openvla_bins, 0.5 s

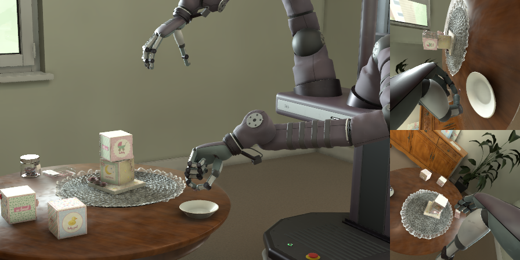R -82 -214 2035, -1 98 22, -86 10 -50, 114, tips 15 -24 137, 21 109 141, 4 109 141, -13 110 136, -28 111 118. L -2 164 1721, -45 81 -37, 77 15 -62, 0, tips 17 -33 122, 17 -50 123, 7 -36 74, -9 -33 64, -22 -33 58. Camera 604, 1 -98 -22

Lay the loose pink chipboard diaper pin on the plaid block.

128 128 128 128 128 128 255 128 128 128 128 128 128 128 128 128 128 128 128 128 128 128 88 60 151 128 151 133 1 128 128 128 128 128 128 128 128 128 128 128 128 128 128 128
